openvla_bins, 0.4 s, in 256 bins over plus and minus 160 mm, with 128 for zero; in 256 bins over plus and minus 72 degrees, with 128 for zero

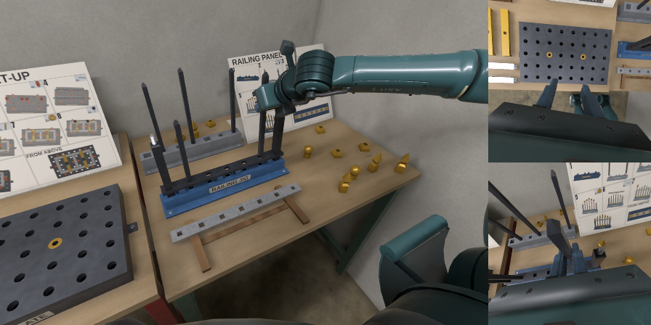R 47 -143 581, -35 3 94, 90 -29 34, 12. L -404 71 213, -10 50 86, 96 -19 22, 45. Base. Head -27 41. Camera 506, 0 -75 -66

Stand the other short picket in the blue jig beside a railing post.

128 143 141 128 128 128 0 128 128 128 128 128 128 105 128 128 128 128 128
